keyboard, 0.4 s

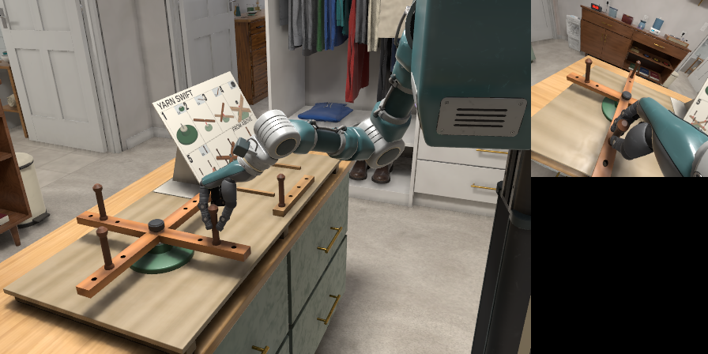R -122 467 838, -17 95 -27, -89 -3 45, 5, tips 15 34 124, 24 53 125, 6 56 125, -10 40 61, -20 38 55. Base. Camera 619, -2 40 91, 100 4 0

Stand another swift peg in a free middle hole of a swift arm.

> f2 x5 thumb 0 -6 3 index 1 4 1 middle 0 3 1
